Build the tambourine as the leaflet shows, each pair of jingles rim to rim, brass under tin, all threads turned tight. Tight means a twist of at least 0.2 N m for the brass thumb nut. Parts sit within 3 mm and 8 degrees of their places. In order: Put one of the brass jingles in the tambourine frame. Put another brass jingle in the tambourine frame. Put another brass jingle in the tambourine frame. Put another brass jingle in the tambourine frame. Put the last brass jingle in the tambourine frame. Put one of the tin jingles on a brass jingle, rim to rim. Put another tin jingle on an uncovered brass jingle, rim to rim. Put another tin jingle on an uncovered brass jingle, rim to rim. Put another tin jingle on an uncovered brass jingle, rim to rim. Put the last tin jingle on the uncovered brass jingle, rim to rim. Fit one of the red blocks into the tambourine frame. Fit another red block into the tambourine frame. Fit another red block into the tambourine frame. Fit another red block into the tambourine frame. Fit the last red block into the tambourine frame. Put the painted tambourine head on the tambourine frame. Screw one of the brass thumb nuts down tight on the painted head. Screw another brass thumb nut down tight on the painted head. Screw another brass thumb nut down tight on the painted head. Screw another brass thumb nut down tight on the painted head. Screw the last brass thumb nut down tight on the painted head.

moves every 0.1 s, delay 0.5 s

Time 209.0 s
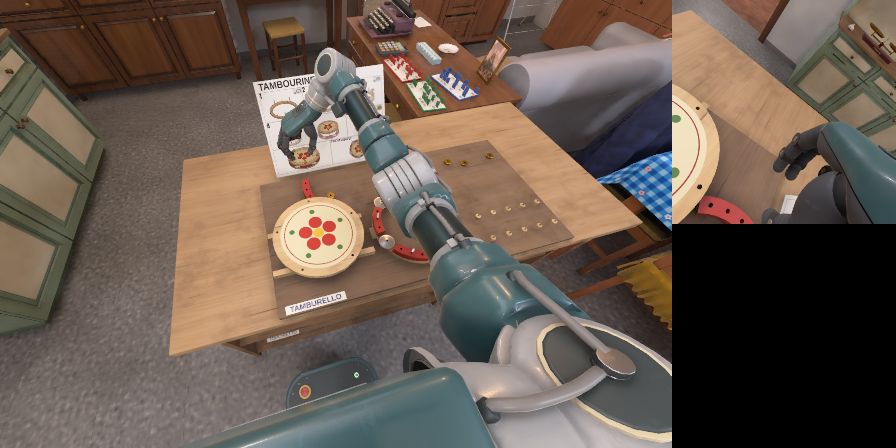C558 R473621383501600500404501473036t514521624i524572625m506572625r490540566l478539560e529585321

R499522498e498521501
R499520498e498520501
R500515498e499518502
R500507499e499510502
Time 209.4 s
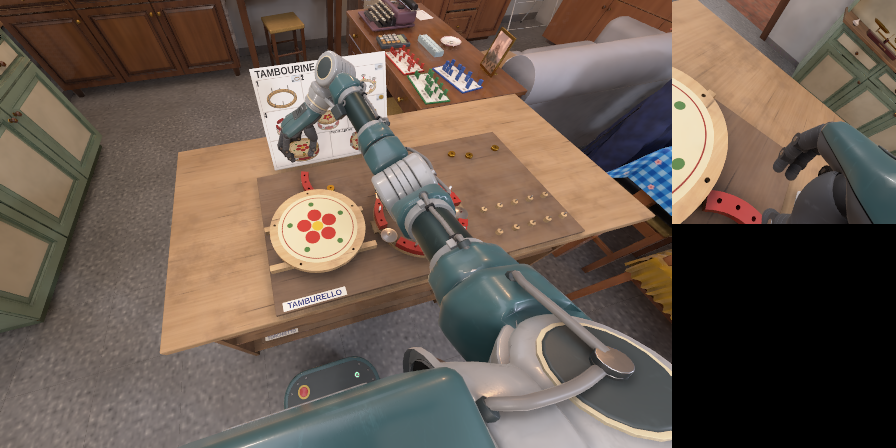C558 R473623383501600499404501473036t514521624i524572625m506572625r490540566l478539560e528586320

hold
hold
hold
hold
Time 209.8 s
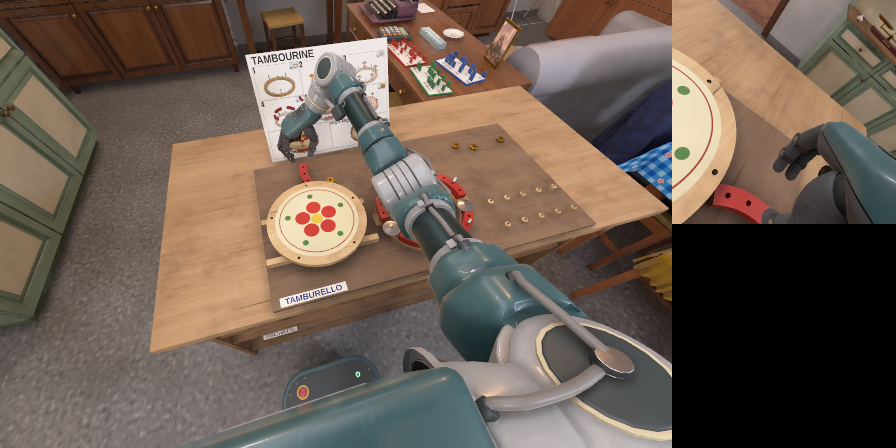C558 R473623383501600500404501473036t514521624i524572625m506572625r490540566l478539560e528586320

hold
R500508498
R500516498
R500524497
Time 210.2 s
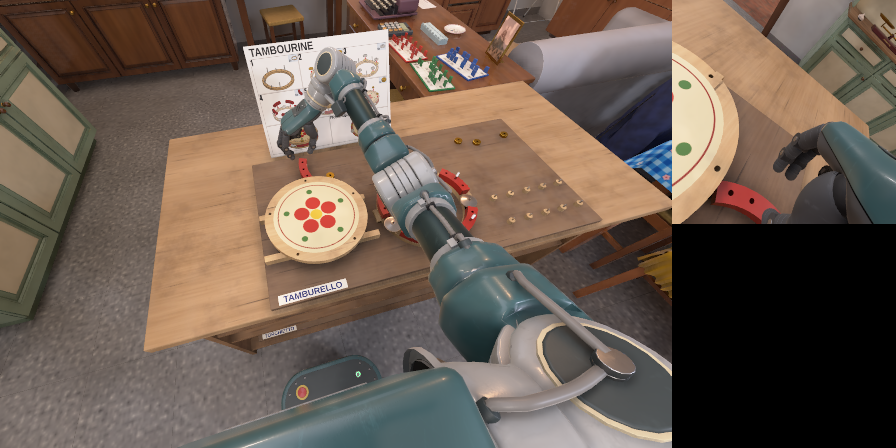C558 R473621383501600500404501473036t514521624i524572625m506572625r490540566l478539560e529585321

R500526498
R500527498
R500525498
R500519498500500500500
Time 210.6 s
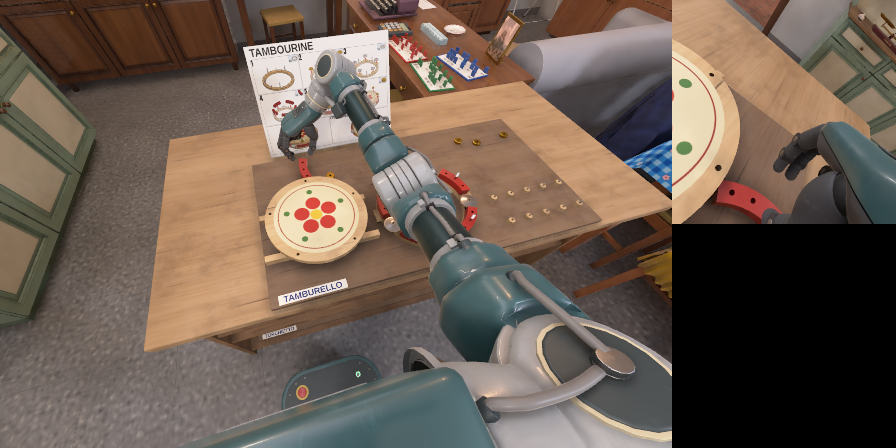C558 R473623383501600500404501473036t514521624i524572625m506572625r490540566l478539560e529586321

R499512498
R499505498
hold
hold
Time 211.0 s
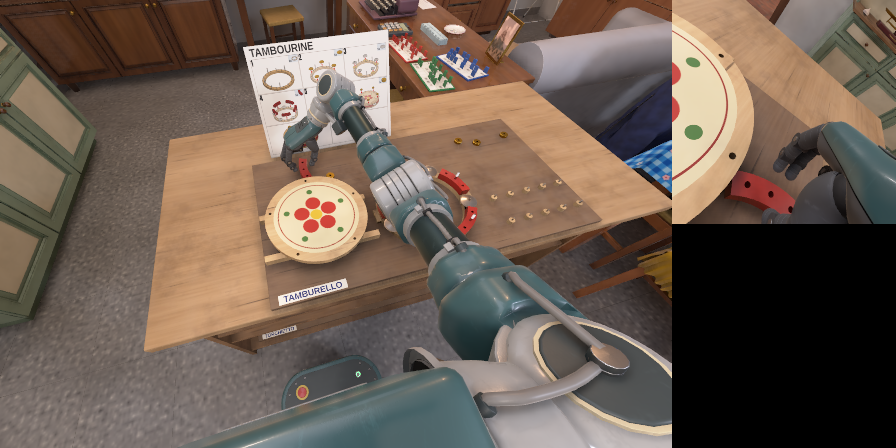C558 R473635383501600500404501473036t514521624i524572625m506572625r490540566l478539560e528589319

hold
Rt501505500i500495500m500496500
hold
Rt500504500i500495500m500496500
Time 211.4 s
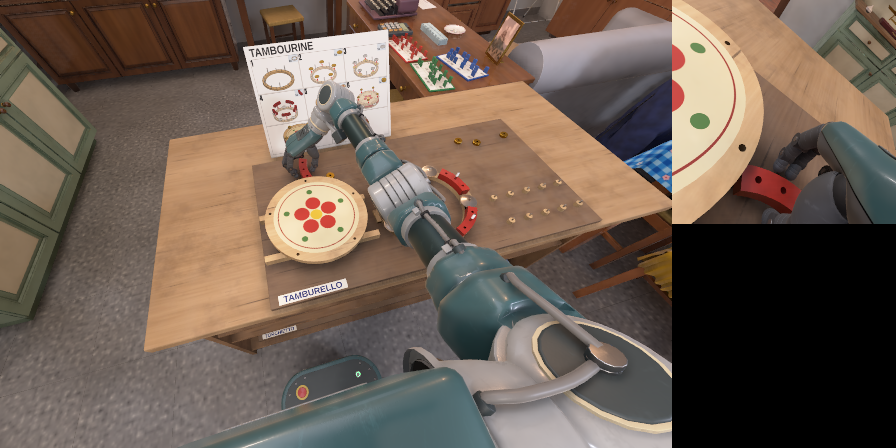C558 R473638383501600500404501473036t514521624i524572625m506572625r490540566l478539560e527590318

Rt500503500i500495500m500496500
Rt500503500i500495500m500496500
Rt500504500i500495500m500496500
Rt500499500i500499500m500496500
R500500499t500501500i500499500m500501500
R499500501t501509498i499495499m500497499r500500499l501500499
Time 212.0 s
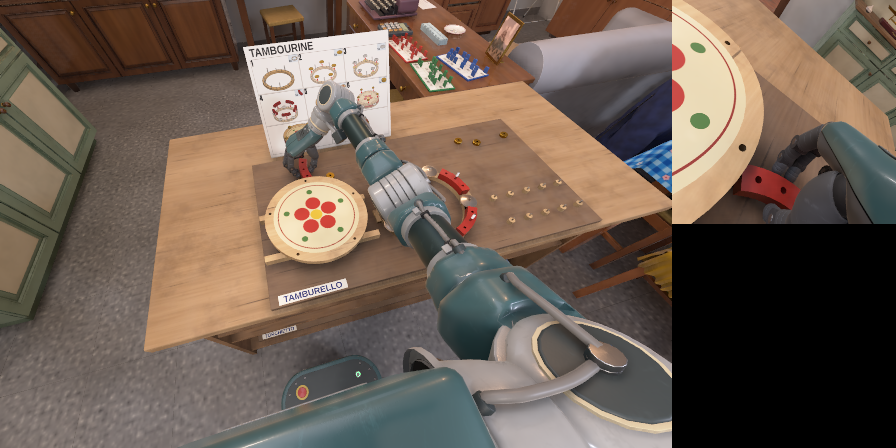C558 R473638383501600500404501473027t515526624i524567625m506568625r490540566l478539560e527590318

R498499503t502519495i498491497m500494497r500500497l501500497
R498494502t502523492i498488496m500490496
R499488499500501500500r500500497l501500497
R501477498500504500500t502522493i498487496m499490496r500500497
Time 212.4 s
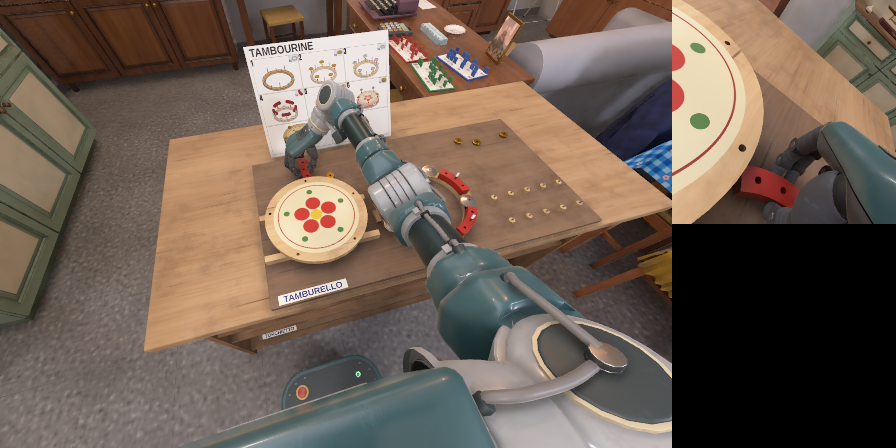C558 R473638383501600500404501473022t515526624i524563626m506564625r490540566l478539560e527590318

R503468498500510500500l501500498
R514460497500519500500r500500497l500500498
R529459496500528500500
R548471496500533500500r500501497l500500498
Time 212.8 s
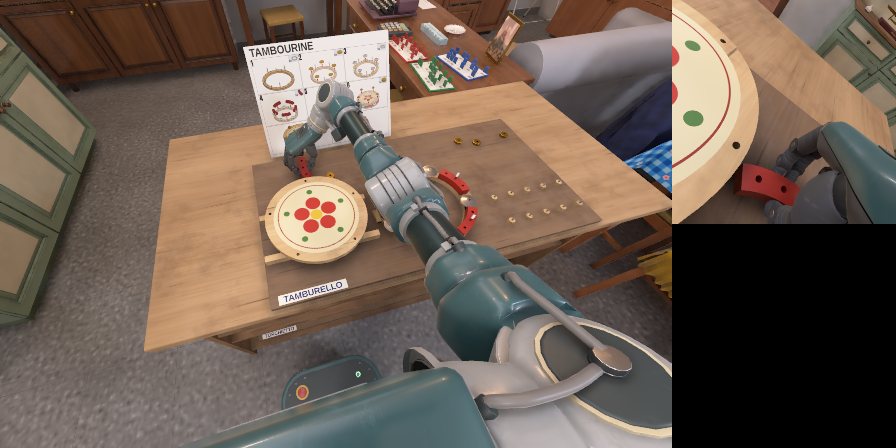C558 R473636384501600500404501473018t515530624i524563626m507564625r490540562l479539556e526587319

R560487496500534500500
R566499496499534500500
R566500496499533500500r500501499l500501499
R566500496499533499500
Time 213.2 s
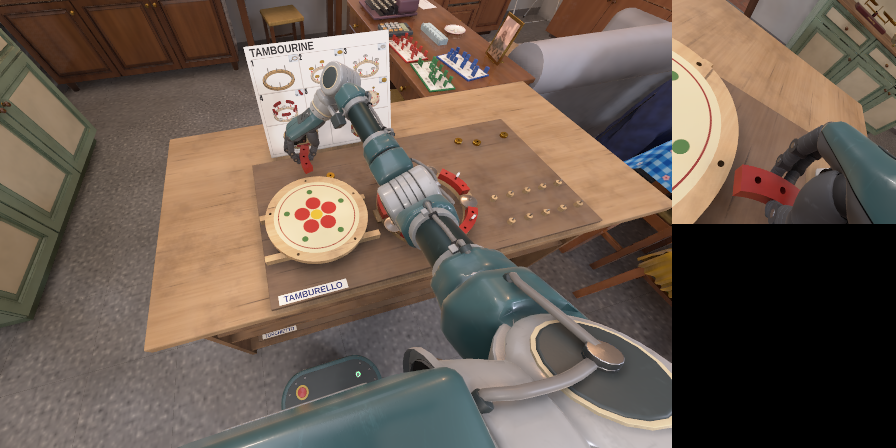C558 R478622384501600500400501497018t515529624i524562626m506563625r490540559l479539554e536593317

R566499496500533499500
R566499496500533499500r499501499l500501499
R565500495500533500500
R562500496500533500500
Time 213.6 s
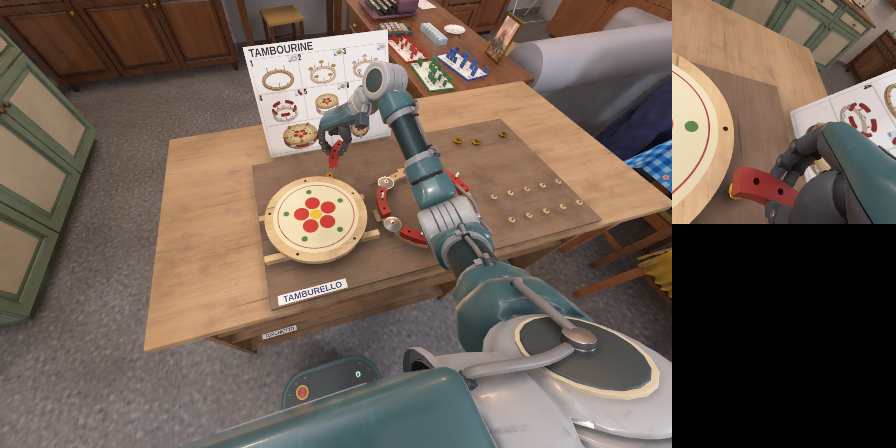C558 R500619383500600500407500537018t515529624i524562626m506563625r490541557l479539552e551602310

R557502496500532499500
R541505497500525499500
R524509498500516499500e504507489
R509507499500508500500
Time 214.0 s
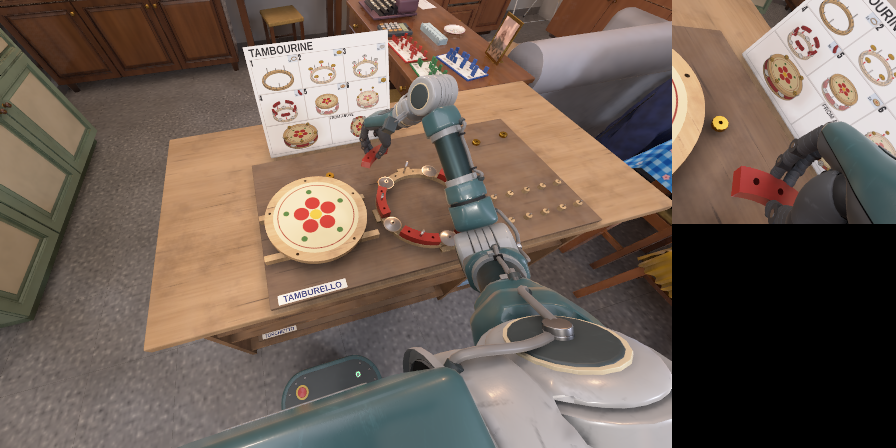C558 R530619382500600500438500578018t515529624i524562626m506563625r490542556l478541551e571608297

R502503499
R500500499500500499500
hold
hold
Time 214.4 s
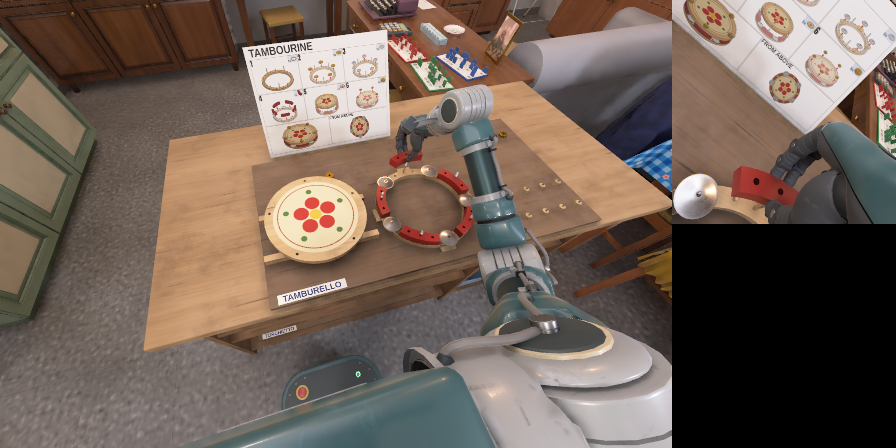C558 R547621381500600500469500595018t515529624i524562626m506563625r490542556l478541551e578610290

R499497498501500499500
R498494498503500498500
R498494498
hold
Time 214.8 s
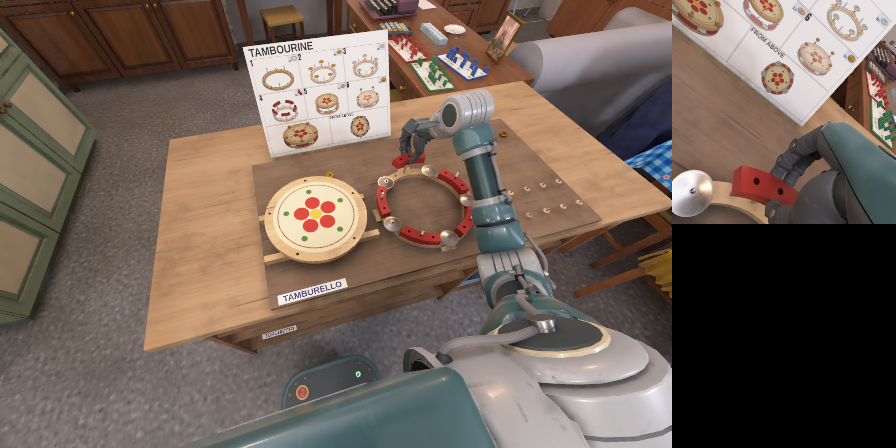C558 R548621382500600500471500596018t515529624i524562626m506563625r490542556l478541551e577611289

hold
hold
R499500499500500501500
R499501498
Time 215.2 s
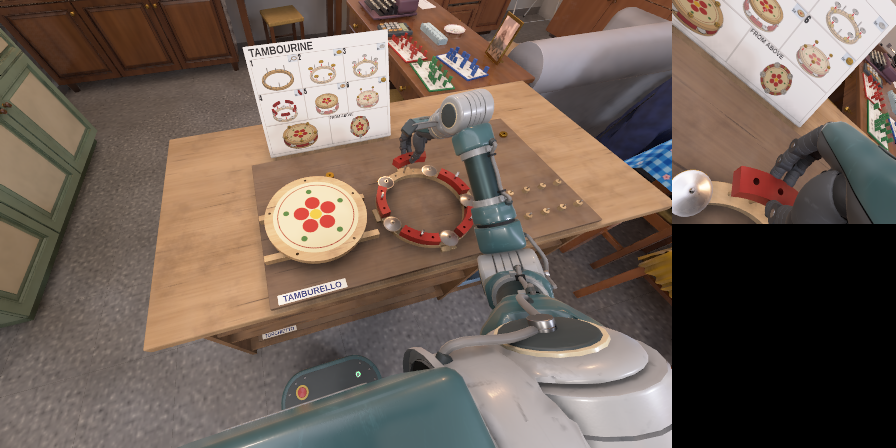C558 R548620381502600503471498596018t515529624i524562626m506563625r490542556l478541551e578611289

R499501498500500501500
R499501499
R499502499
R499504499
R500505499
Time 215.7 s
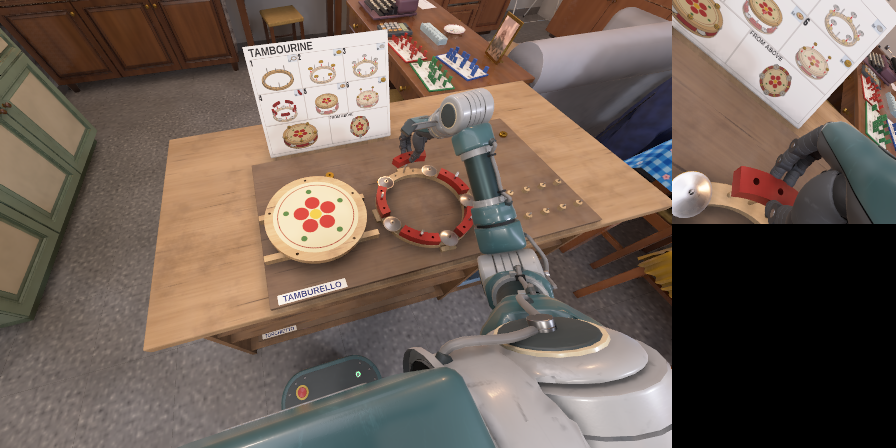C558 R548620381501600503471498596018t515529624i524562626m506563625r490542556l478541551e578611288

R500505499
hold
R499501498
hold
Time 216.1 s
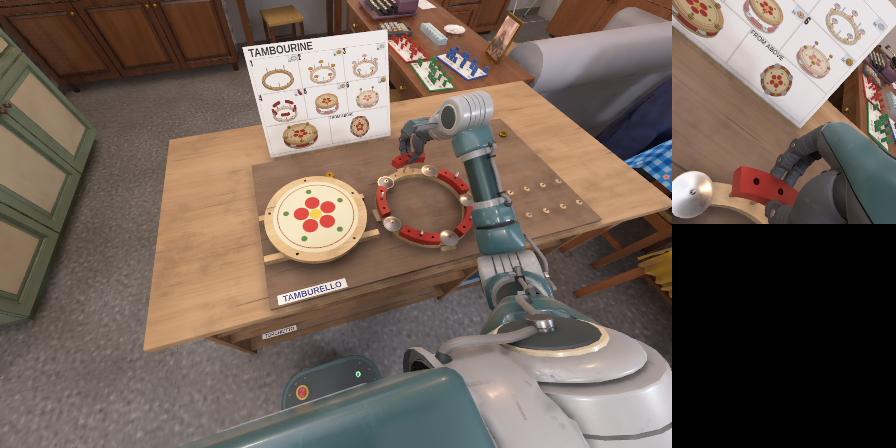C558 R548621381501600502471498596018t515529624i524562626m506563625r490542556l478541551e578611288

hold
hold
R499501499
R499503499
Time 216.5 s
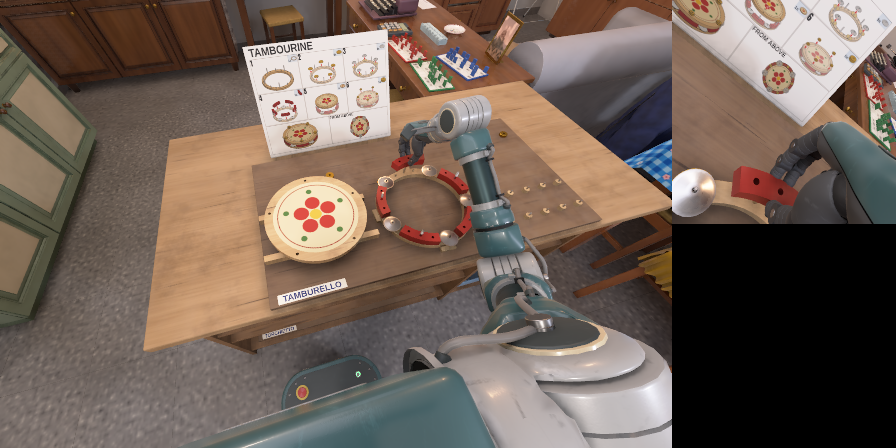C558 R548623381501600503471498596018t515529624i524562626m506563625r490542556l478541551e577612287

R499505499
R500505499
hold
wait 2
R499506499
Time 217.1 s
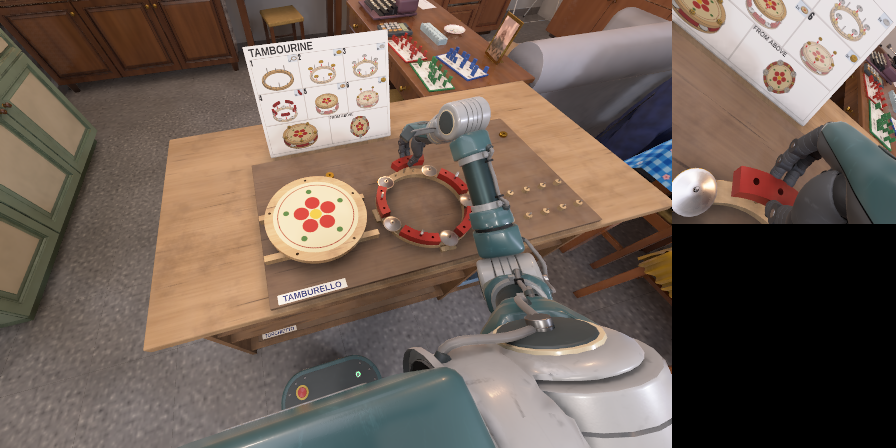C558 R548624381501600503471498596018t515529624i524562626m506563625r490542556l478541551e577612287

R499513499
R499518498
R500516498
R499510499t504522493m500491497r500501500l500501500
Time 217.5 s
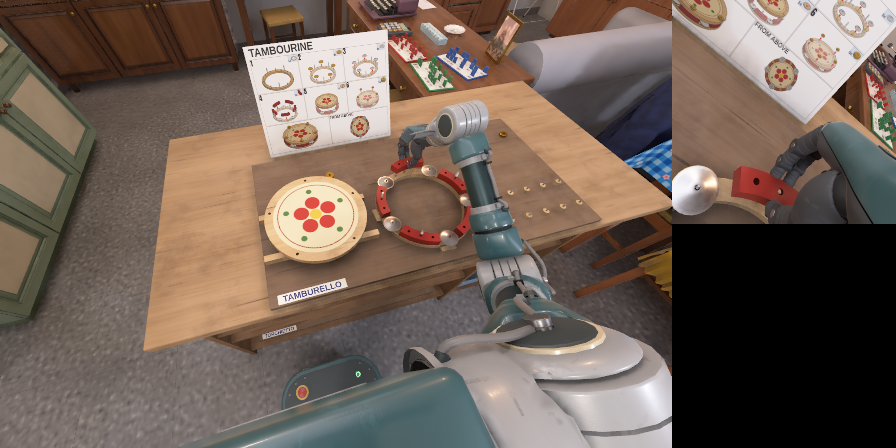C558 R548625381501600502471498596018t515529624i524562626m506563625r490542556l478541551e577613286

hold
R499500499
hold
hold
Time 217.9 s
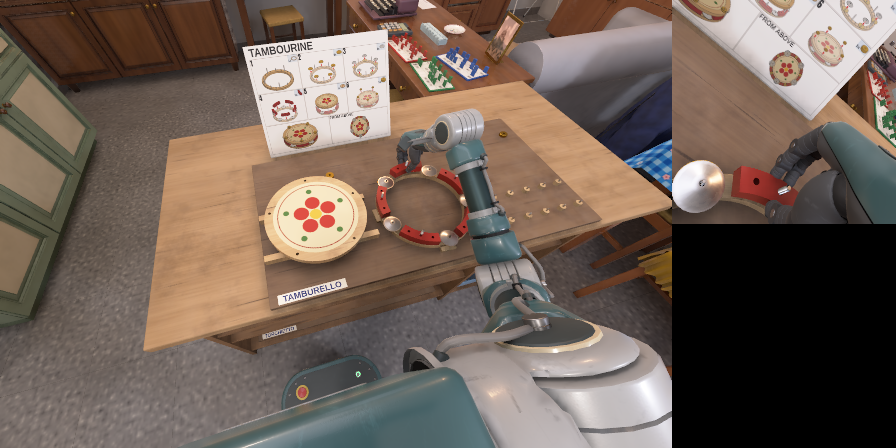C558 R548631381501600502471498596018t515529624i524562626m506563625r490542556l478541551e577614285

hold
hold
hold
hold
R499501499t501511497i499493498m500496499
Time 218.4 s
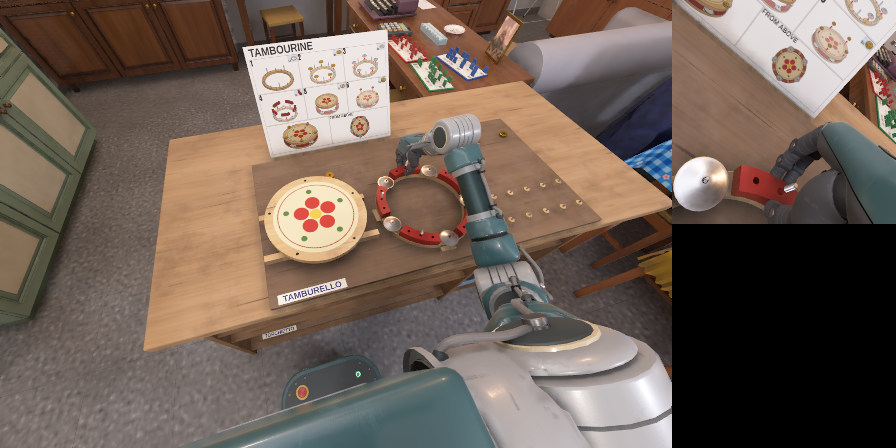C558 R548633382501600503471498596019t515529624i524562626m507563625r490543556l478542551e577615284

Rt500499500i500499500m500499500
Ri500501500m500501500
R499500499t500499500i500502500m500502500
R499495498t500499500i500502500m500502500
R499487498t500498500i500503500m500503500
R500477499t500493500i500508500m500507500r500499502l501498502
R500470500499500500500t500495500r500498506l500499503
R500472500498500500500r500500505l501498505
R500478499498500500500i500501499r500499503l500499504
R499488499r500500502
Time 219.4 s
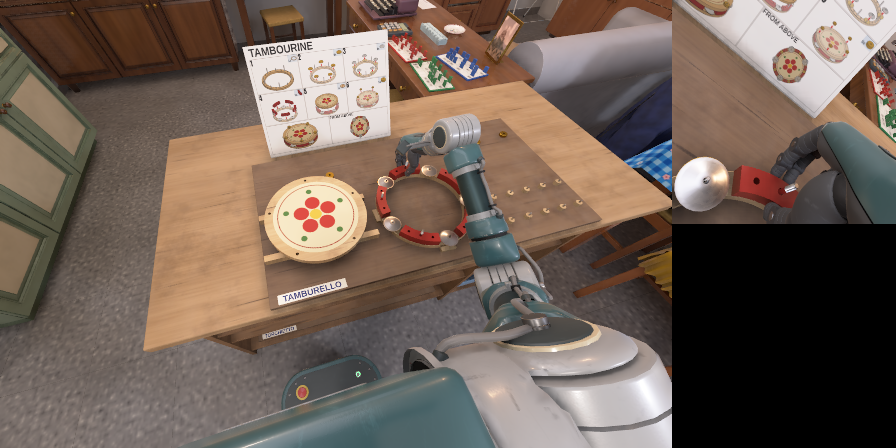C558 R548632381501600502471498596024t515526624i524565626m507566625r490543556l478542551e577615284

Rr500500502l500500502
Rr500500502
Rr500500502l501500502
Rr500500502
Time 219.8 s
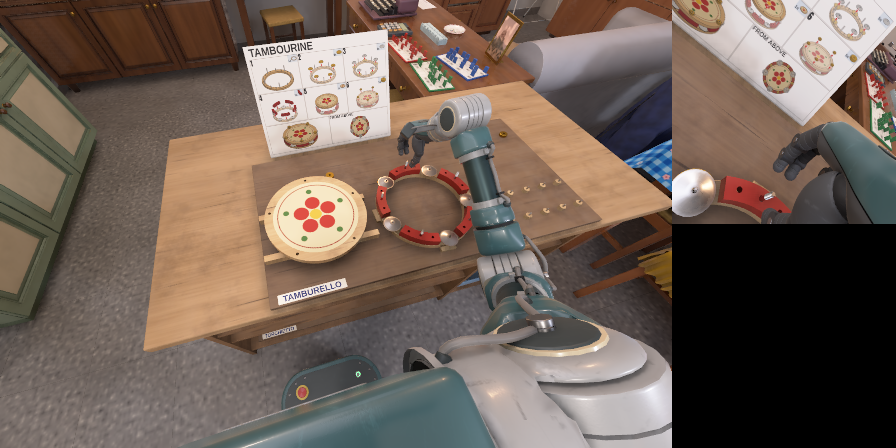C558 R548621381501600501471500596036t515521624i524572626m507572625r490541562l478540556e578611289

R499498499
R499494498r500499501e498495501
R499488498e498488500
R500481499500500500500e499481500
R500476499e500477502
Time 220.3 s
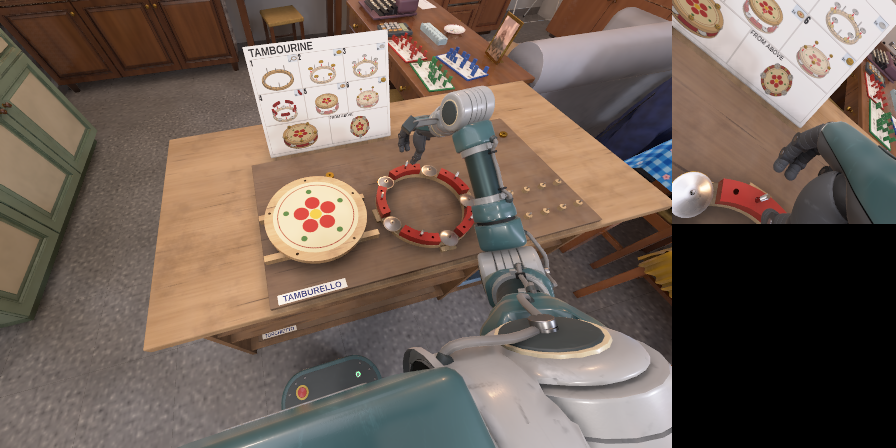C558 R548620381501600500471500596036t515521624i524572625m507572625r490541564l478539559e578610290

R500471499e501475503
R499471499e501475503
R499476499e500477501
R499478499e499478500
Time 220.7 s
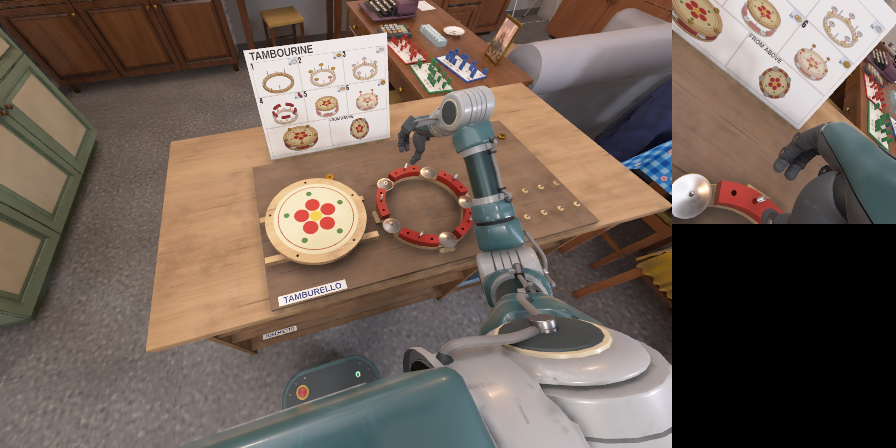C558 R548620381501600500471500596036t515521624i524572625m507572625r490540566l479539559e577611290

R499478498e500477500
R499476498e500477501
R499476498e500477501
R499476499e500477501
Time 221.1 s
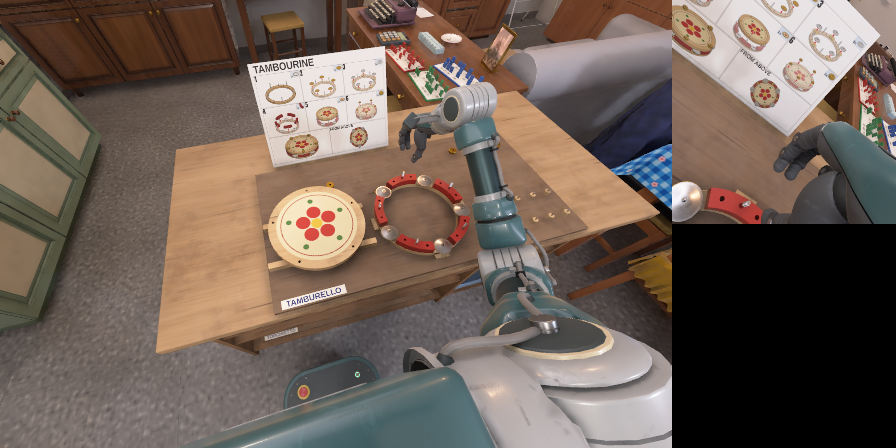C558 R548618381501600500471500596036t515521624i524572625m507572625r490540566l479539559e577610290

R499477499e500477500
R500477499e500477501
R500478499e500478500
R499478499e500478501
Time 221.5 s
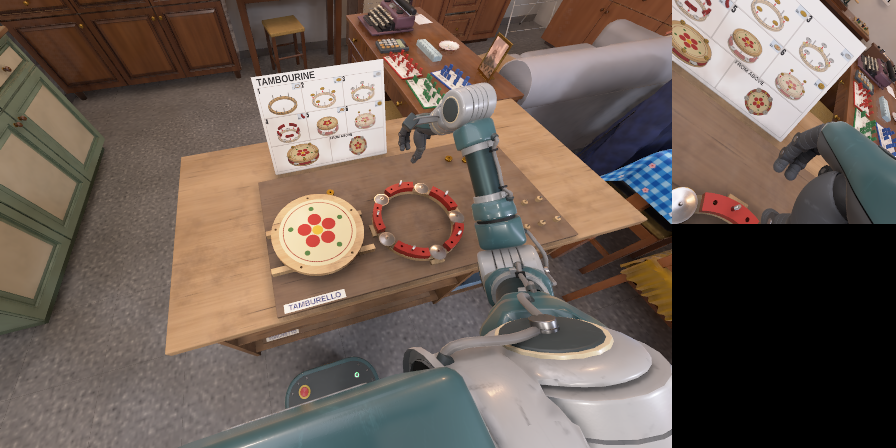C558 R548618381501600500471500596036t515521624i524572625m507572625r490540566l479539559e577610290

R499478498e500478500
R499478498e500477500
R499477498e500477500
R499480499e500478500
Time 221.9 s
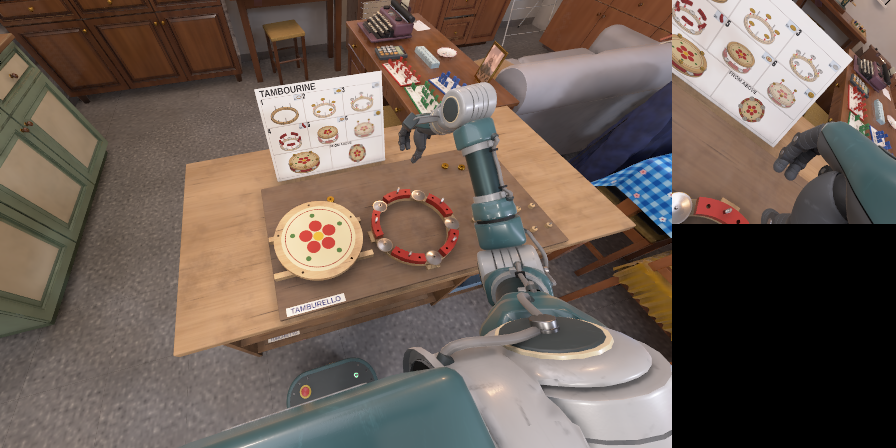C558 R548618381501600500471500596036t515521624i524572625m507572625r490540566l479539559e577611290

R499484499e499481499
R499491499e500488499
Re500495500
hold
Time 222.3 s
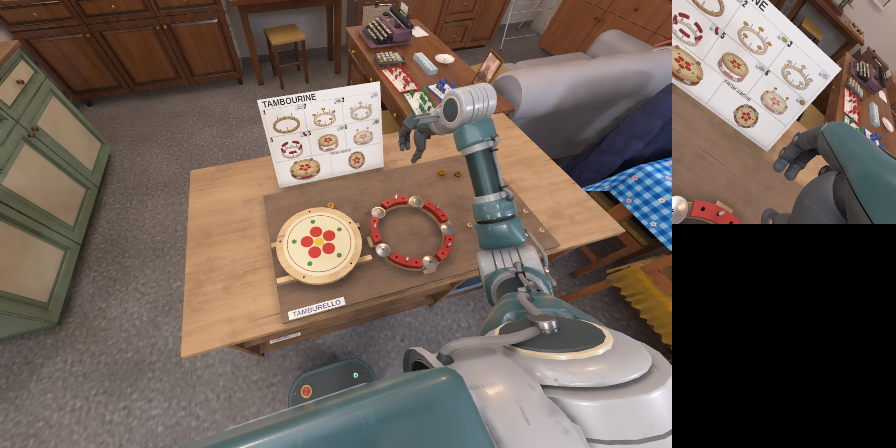C558 R548619381501600500471500596036t515521624i524572625m507572625r490540566l479539559e577611290

hold
hold
R495501492498494500500t500497500i500503500m500503500
R489505485496486499500t500492500i500509500m500509500
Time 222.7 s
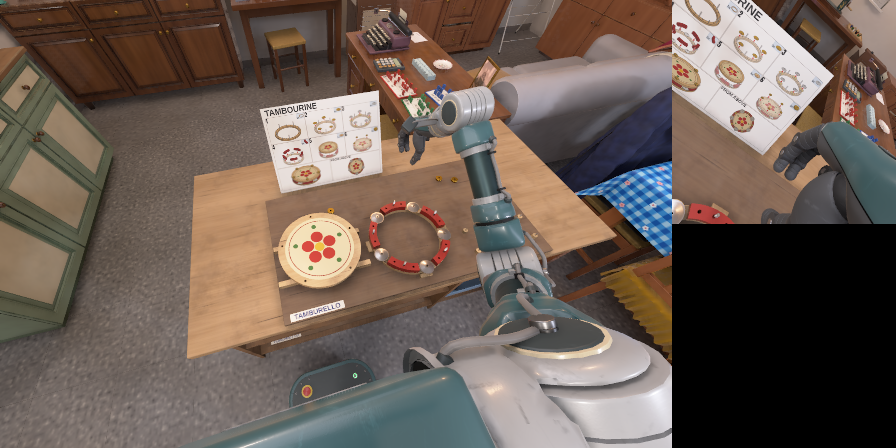C558 R548620381501600500471500596036t515521624i524572625m507572625r490540566l479539559e577610290

R482511476493472496500t500491500i500509500m500509500
R476515470491461494500
R471518463490454492500
R468520459491453491500
R466521457493452489500
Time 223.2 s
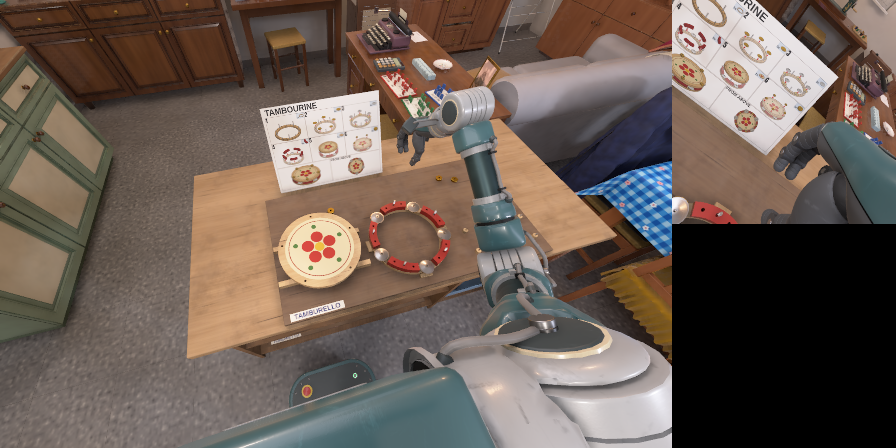C558 R547621380501600498466502594040t515520624i524574625m507574625r490540566l479539559e577610289

R465521455495452488500
R465522455496453488500
R465521454498453487500
R466521454501453487500e496497506
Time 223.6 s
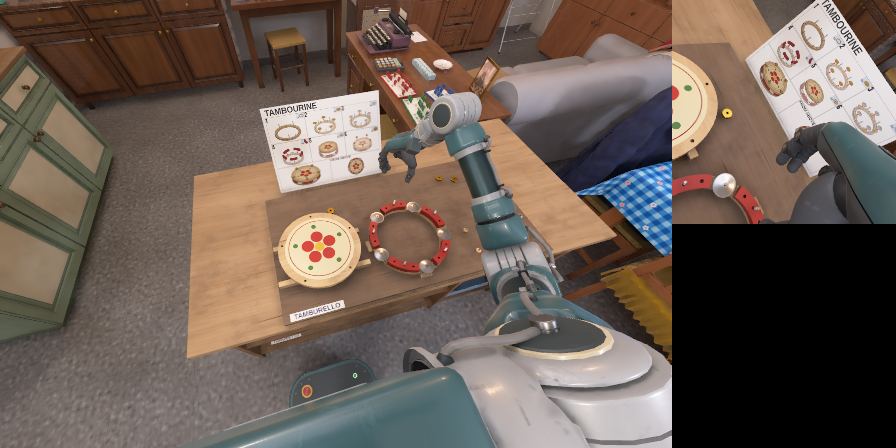C558 R536628365516598490420519557055t515512624i524582625m507582625r490540566l479539559e579608290

R467521453503453488500e500492508
R469522453505453488500e500492508
R469523452506453489500
R470523452508453491500
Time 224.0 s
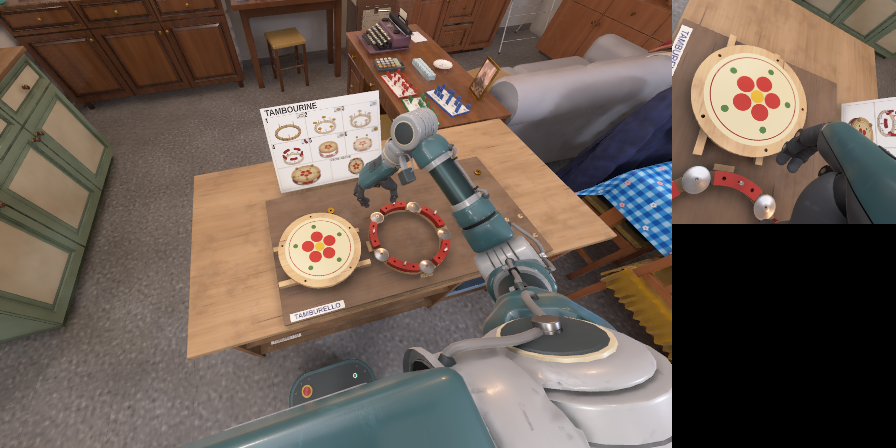C558 R524637349536593502407536497055t515512624i524582625m507582625r490540566l479539559e577608292

R471523452509454492500
R472523453511454494500
R474524456512453496500
R480528464512453498500
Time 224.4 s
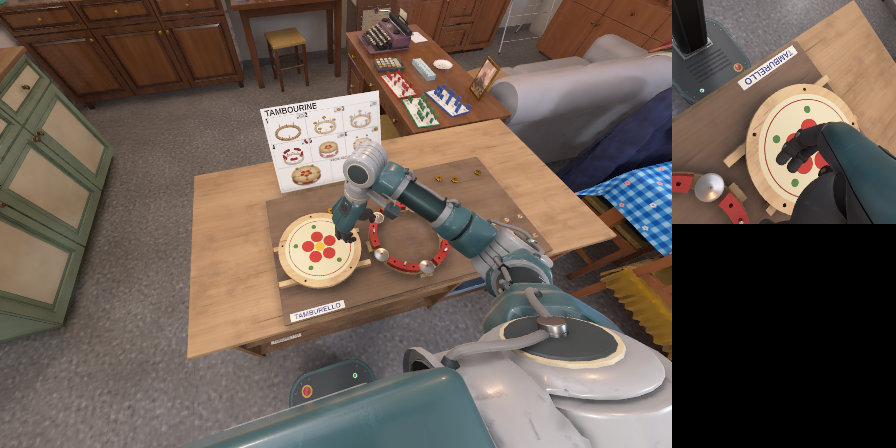C558 R513644334541586530430551451055t515512624i524582625m507582625r490540566l479539559e576606295

R487531474512455500500
R495528486509465501500e516499489
R499521494506477501500e515499490
R500511498503489501500
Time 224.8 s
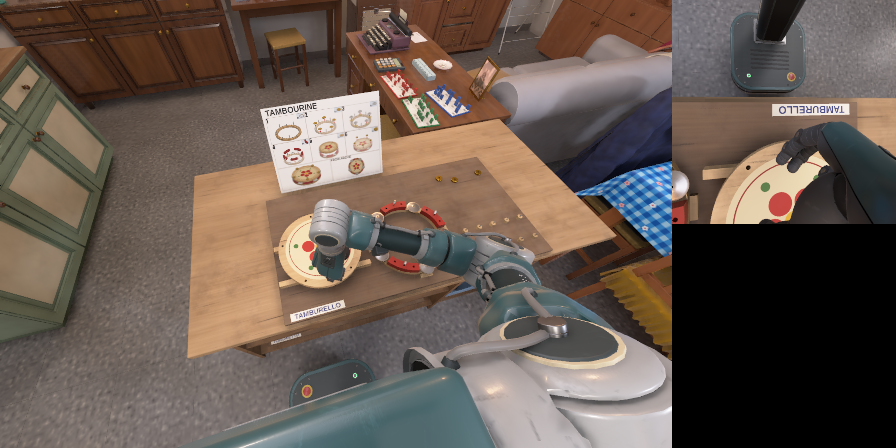C558 R501653317520575563477566428055t515512624i524582625m507582625r490540566l479539559e572610295

R499504499
hold
hold
hold
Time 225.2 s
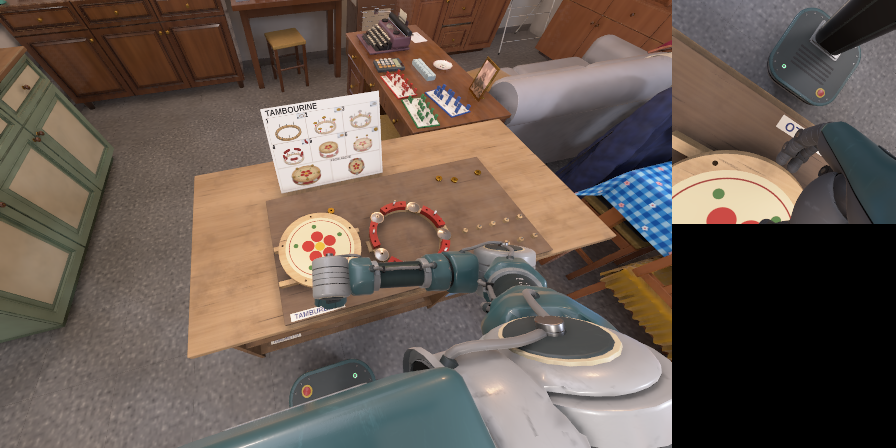C558 R495664309482565574516576437055t515512624i524582625m507582625r490540566l479539559e575610292

R500507500
R500516500
R499522500
R498522501
R498517505
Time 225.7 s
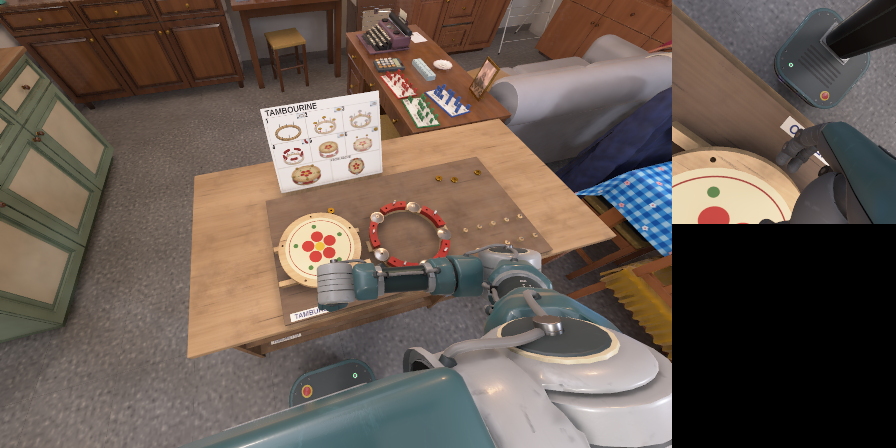C558 R495666309476563574520577440055t515512624i524582625m507582625r490540566l479539559e577610290

R497510507
R496504510
R495501511
R496500511
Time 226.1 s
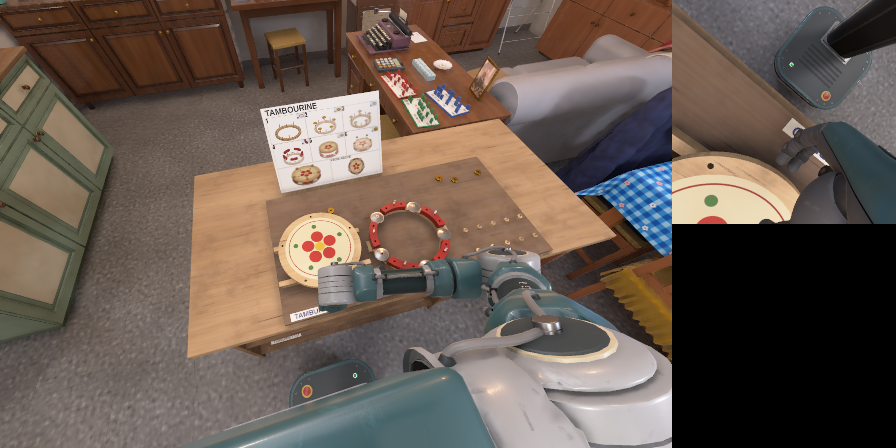C558 R495672309477564574519577440055t515512624i524582625m507582625r490540566l479539559e576612289

R496499509
R497499505
R498499502
R499500500500500500500
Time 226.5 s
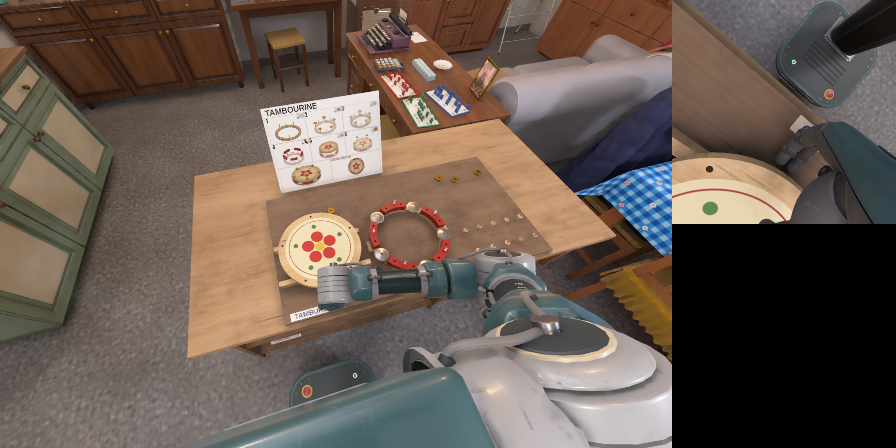C558 R494676312477564574520577440055t515512624i524582625m507582625r490540566l479539559e575612289

hold
Ri500499501
R500498497504500501500t500507500m500494500
R501496495511500503500t500513500i500499500m500489500
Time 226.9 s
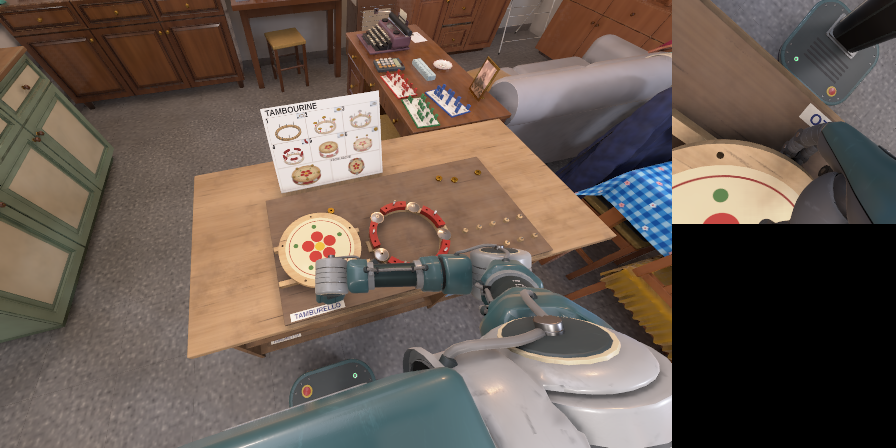C558 R492676316477564573520577439055t515512624i524582625m507582625r490540566l479539559e574612291

R501494493516500505500t500504500i500500499m500495500
R502494492519500506500t501502499i500498499m500501499r500500499
R501495493519500506500t501507498i499494499m500500498r500500497l500500498
R501497493519500506500t502517496i499490499m499494497l501500497
R501497495519500505500t501516497i499492500r500500497
